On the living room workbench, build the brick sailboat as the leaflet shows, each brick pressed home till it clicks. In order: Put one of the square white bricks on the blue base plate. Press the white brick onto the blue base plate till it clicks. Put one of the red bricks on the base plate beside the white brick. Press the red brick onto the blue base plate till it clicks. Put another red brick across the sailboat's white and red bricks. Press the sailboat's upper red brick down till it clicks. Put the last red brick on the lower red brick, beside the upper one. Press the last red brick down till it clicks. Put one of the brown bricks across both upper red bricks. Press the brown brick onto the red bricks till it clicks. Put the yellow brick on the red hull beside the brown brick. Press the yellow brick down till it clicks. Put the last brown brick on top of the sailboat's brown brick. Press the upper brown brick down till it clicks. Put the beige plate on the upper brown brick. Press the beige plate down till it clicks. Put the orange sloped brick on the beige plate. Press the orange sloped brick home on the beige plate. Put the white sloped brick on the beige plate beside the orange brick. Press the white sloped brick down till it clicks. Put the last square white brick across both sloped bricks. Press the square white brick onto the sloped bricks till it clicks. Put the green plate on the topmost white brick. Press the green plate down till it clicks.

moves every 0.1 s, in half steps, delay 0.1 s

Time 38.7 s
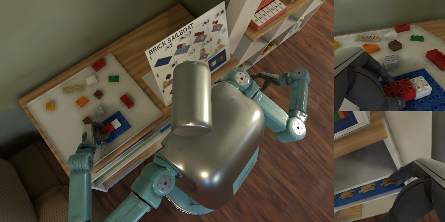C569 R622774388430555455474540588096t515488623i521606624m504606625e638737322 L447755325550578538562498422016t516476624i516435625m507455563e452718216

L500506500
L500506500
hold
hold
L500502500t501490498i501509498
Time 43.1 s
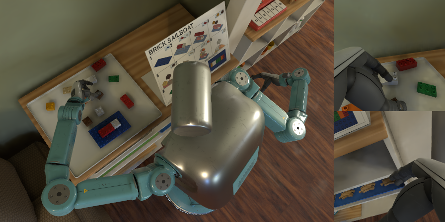C569 R622774388430555455474540588096t515488623i521606624m504606625e638737322 L433743370550574545568499426027t515482624i515424626m507457574e431698256

L464504604504494498500
L468508597504494498500
L472510589504494500500
L481512563e502528560
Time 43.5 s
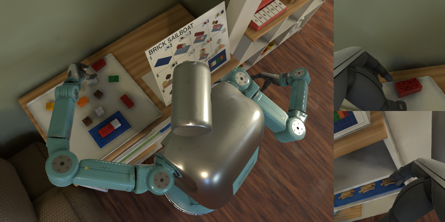C569 R622774388430555455474540588096t515488623i521606624m504606625e638737322 L427744391550572548570499428027t515482624i515424626m507457574e429700277

L496514542502500500500e497558532
L497514524502498500500e493586516
L493510512e496564506
L492502502
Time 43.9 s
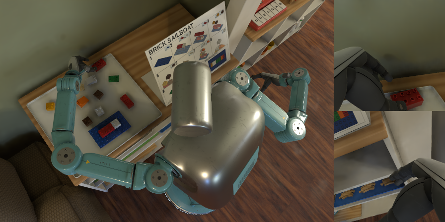C569 R622774388430555455474540588096t515488623i521606624m504606625e638737322 L425747400550571549571500429027t515482624i515424626m507457574e429711286

hold
hold
hold
hold
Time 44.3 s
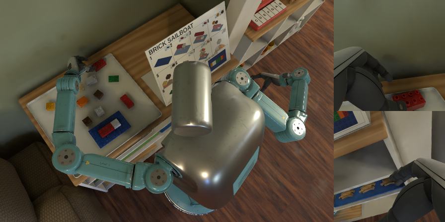C569 R622774388430555455474540588096t515488623i521606624m504606625e638737322 L425747400549571550571500430027t515482624i515424626m507457574e429714286

hold
L502500500
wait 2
L500500498
L496500496500498500500 B499500499
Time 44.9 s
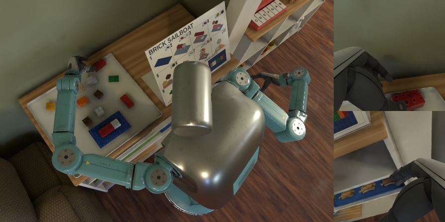C569 R622774388430555455474540588096t515488623i521606624m504606625e638737322 L425747400549571550571500430027t515482624i515424626m507457574e429714286

L490500490 B498500495
L481500483500496500500 B497500490
L473500475500494500500 B496500486
L468500470500492500500 B495500484
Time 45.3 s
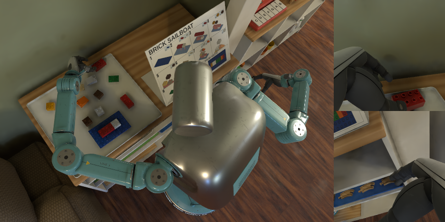C569 R624774386429555456476540588096t515488623i521606624m504606625e639737320 L425747399549571550571500430027t515482624i515424626m507457574e429714286

L466500466500492500500 B495500482
L463500465500492500500 B495500480
L463500465500492500500 B495500480
L466500470500494500500 B495500483
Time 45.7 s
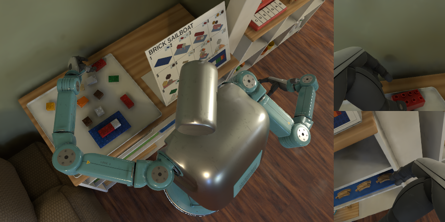C569 R631774382427555460481540590096t515488623i521606624m504606625e642737315 L425747400549571550571500430027t515482624i515424626m507457574e429713286

L470500474500494500500 B495500486
L477500479e497508480 B496500489
L486500488500496500500 B498500492
L493502495
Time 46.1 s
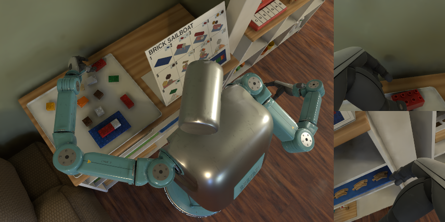C569 R637774377425555463485540590096t515488623i521606624m504606625e645737310 L426747399549571550571500430027t515482624i515424626m507457574e430714286

hold
hold
hold
hold
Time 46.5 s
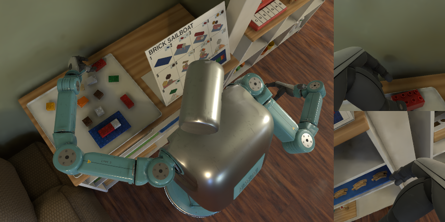C569 R637774377425555464485540591096t515488623i521606624m504606625e645737310 L425747400549571550571500430027t515482624i515424626m507457574e430714286

L505510507504500497500e501500504
L512524514505500495500e501500508
L517536519507502493500e502504514
L518542521507502493500e503508518
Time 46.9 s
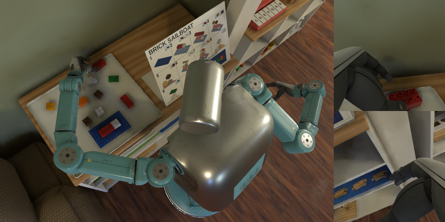C569 R637774377425555464485540591096t515488623i521606624m504606625e645737310 L427750402551569552571500430027t515482624i515424626m507457574e430714287

L513542516507500493500e503506516
L510534509e502504512
L503518504502500498500e501500506
hold
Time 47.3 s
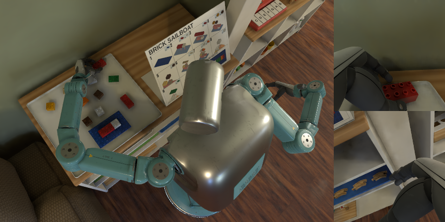C569 R637774377425555464485540591096t515488623i521606624m504606625e645737310 L430757405554564554571500429027t515482624i515424626m507457574e430715290

L500502500
hold
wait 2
L498500500
hold
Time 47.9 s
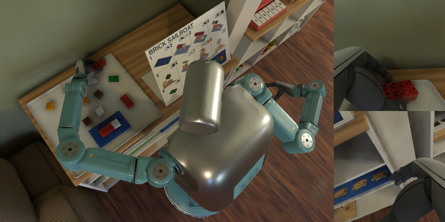C569 R637774377425555464485540591096t515488623i521606624m504606625e645737310 L430758405554564554571500429027t515482624i515424626m507457574e430715290

L498500502
hold
L500500500
hold
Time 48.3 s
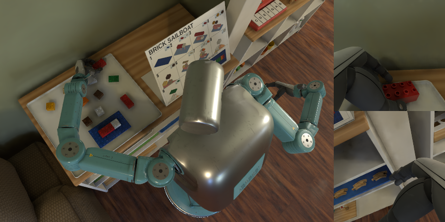C569 R637774377425555464485540591096t515488623i521606624m504606625e645737310 L429758405554564554571500429027t515482624i515424626m507457574e430716291

hold
Lt500496500i500506500
hold
Lt500496500i500506500
Lt500496500i500502500
Lt500496500
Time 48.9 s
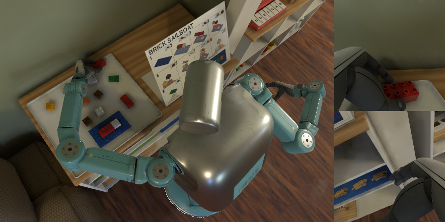C569 R637774377425555464485540591096t515488623i521606624m504606625e645737310 L429758405554564554571500429021t515479624i515429626m507457574e430715290

Lt500496500
Lt500496500
Lt500496500
Lt500496500
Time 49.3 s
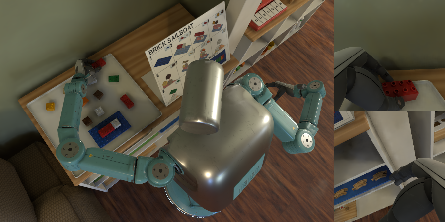C569 R637774377425555464485540591096t515488623i521606624m504606625e645737310 L429758405554564554571500429017t515474624i515429626m507457574e430715291

Lt500497499i501507498
Lt501491497i502514496m500500497
Lt501484495i502521494
Lt501484495i502521494m500500497
Lm500500497
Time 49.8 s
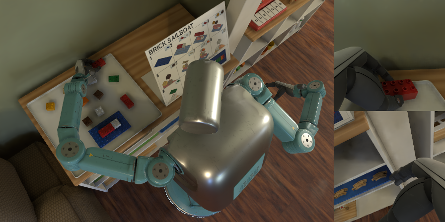C569 R637774377425555464485540591096t515488623i521606624m504606625e645737310 L429758405554564554571500429013t516471624i515429625m507457572e430716291

Lm500500497
Lm500500497
Lm500500497
L500498500
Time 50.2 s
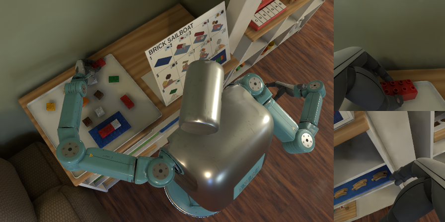C569 R637774377425555464485540591096t515488623i521606624m504606625e645737310 L429758405554564554571500429013t515471624i514430625m507457569e430716291

L500482500m500500497
L501462496e501464494
L508446474i503519495m500500497e500440474
L516444449500502500500e499438447
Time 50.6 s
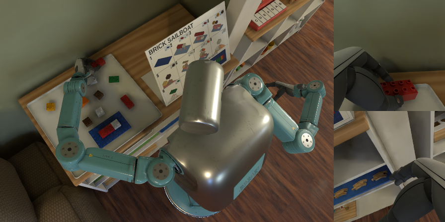C569 R637774377425555464485540591096t515488623i521606624m504606625e645737310 L430754404554564554571500429013t515472624i514431625m507456565e430712290

L524448423e499450423
L532452410500504500500m500498499
L538462400
L538468396500504500500
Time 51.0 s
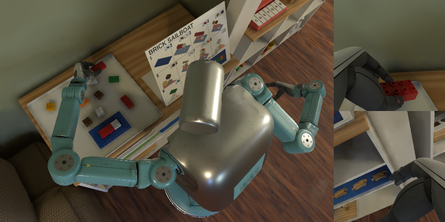C569 R637774377425555464485540591096t515488623i521606624m504606625e645737310 L434743390555564554570500428013t515472624i515431625m507456563e431701275

L539476392
L539484392500504500500
L539492392
L539498392500504500500
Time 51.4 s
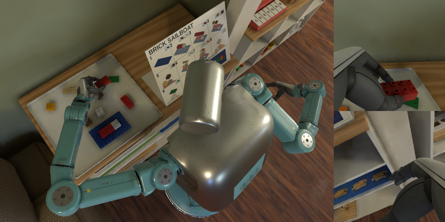C569 R637774377425555464485540591096t515488623i521606624m504606625e645737310 L442738368555564553569501427014t515472624i515431625m507455563e434702252

L539506392500504500500
L539514392500504500500
L536524397500504500500
L531532408500504500500e579574424
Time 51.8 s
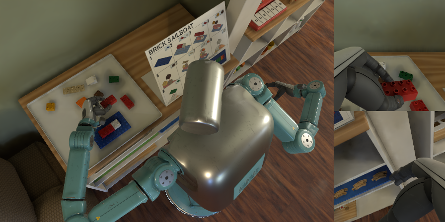C569 R637774377425555464485540591096t515488623i521606624m504606625e645737310 L450738345556564553568502426014t515472624i515431625m507455563e445715229

L521538434498504500500e564552447
L514540459
L505536483
L501530494
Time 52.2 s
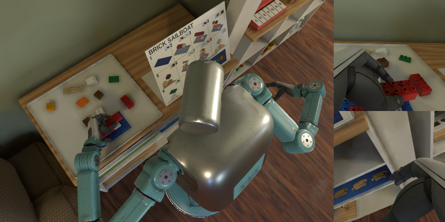C569 R637774377425555464485540591096t515488623i521606624m504606625e645737310 L455746331557564552566502425014t515472624i515431625m507455563e459728217

L500518498
hold
L500502500
hold
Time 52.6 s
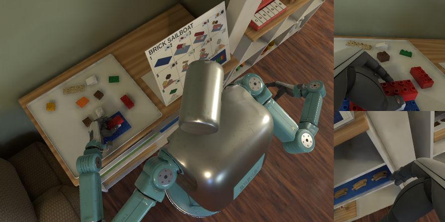C569 R637774377425555464485540591096t515488623i521606624m504606625e645737310 L456750330557564552566502425014t515472624i515431625m507455563e460729216

hold
L498500500500502498500
L498502500
L498504500500502498500
L498504500
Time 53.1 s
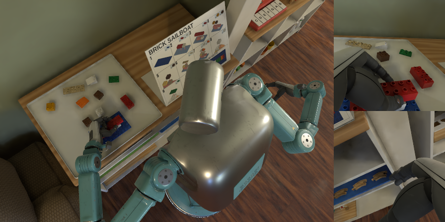C569 R637774377425555464485540591096t515488623i521606624m504606625e645737310 L456750330558563551565501424014t515472624i515431625m507455563e460728216

L500506500
L500506500
hold
hold
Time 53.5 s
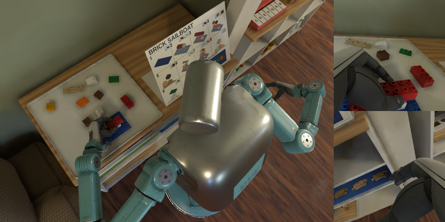C569 R637774377425555464485540591096t515488623i521606624m504606625e645737310 L455751330559563551565501424014t516472624i515431625m507455563e460728217

hold
L502502498
hold
hold
L502504500
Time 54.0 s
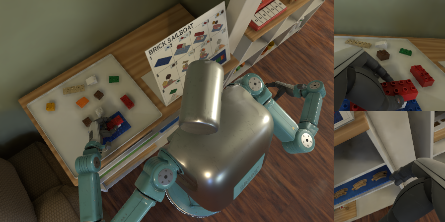C569 R637774377425555464485540591096t515488623i521606624m504606625e645737310 L455751330559563551565501424014t516472624i515431625m507455563e460729216

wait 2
L500502500t499487497i502514497
L500500500t500496499i501505499
Lt500501500i500499500
L502500500t500501500i500499500
L502494500t500502500i500498500
L500484498t500502500i500498500
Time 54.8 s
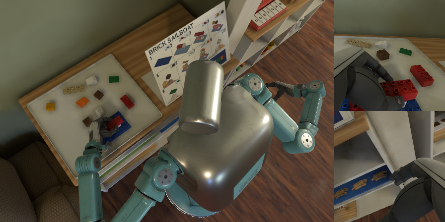C569 R637774377425555464485540591096t515488623i521606624m504606625e645737310 L456751330559563551565500424017t516474624i515429625m507455563e460729216

L501478494t500503500i500497500
L506478487t500504500i500498500m500501502
L509486478t500504500m500502506
L510494474m500502507
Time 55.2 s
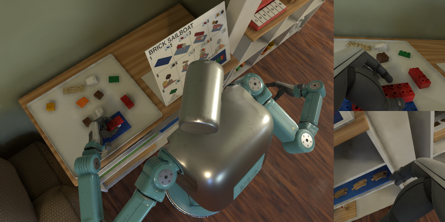C569 R637774377425555464485540591096t515488623i521606624m504606625e645737310 L456747328559563551565500424022t515477624i515426625m507455564e461730216

L509504478m500501507
L504512487m500500506
L501520496
L500524498
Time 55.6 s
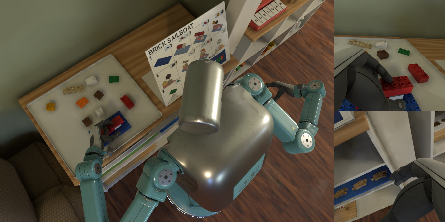C569 R637774377425555464485540591096t515488623i521606624m504606625e645737310 L458748324559563551565501424023t515479624i515426625m507457573e466733213

L500528498
L502530500
Li498500500
L502520500493502497500
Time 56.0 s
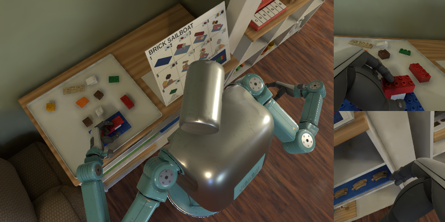C569 R637774377425555464485540591096t515488623i521606624m504606625e645737310 L457750324558562553566504425022t515479624i518428625m507457574e468734212

L502500502491508493500
L505482505487512492500i496498501
L510478513486514490500i496499500
L515484516488514492500i498500500
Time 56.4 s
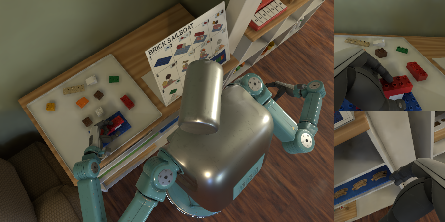C569 R637774377425555464485540591096t515488623i521606624m504606625e645737310 L458748324562563546561497421023t515479624i515426626m507457574e465733214

L508496513490514491500i500501500
L501506508493514493500
L498516502495508497500
L500522500i501500500
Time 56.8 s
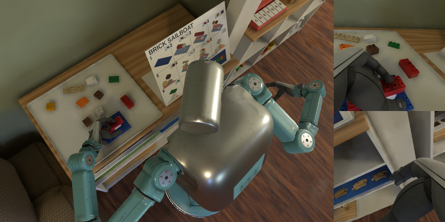C569 R637774377425555464485540591096t515488623i521606624m504606625e645737310 L460747326570562536553489416023t515479624i515426626m507457574e457728218

L500524500
L500526498
L502524498
Li498496500
